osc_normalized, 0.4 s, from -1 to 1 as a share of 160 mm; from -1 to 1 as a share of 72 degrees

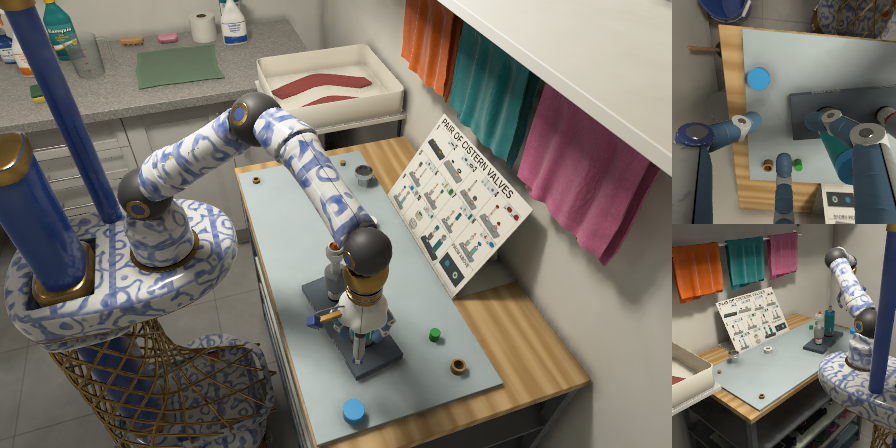R 396 -422 1029, -1 0 -100, 44 90 0, 51, tips 0 -34 146, 29 16 145, -29 17 145. Base. Camera 195 -873 1815, 23 68 -70, 95 -32 0

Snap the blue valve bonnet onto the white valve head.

[-0.127, -0.230, -0.476, 0.001, 0.001, -0.168, 0.19, 0.000, 0.000, 0.000, 0.000, 0.000, 0.000, 0.000, 0.000, 0.000, 0.000, 0.000, 0.000]
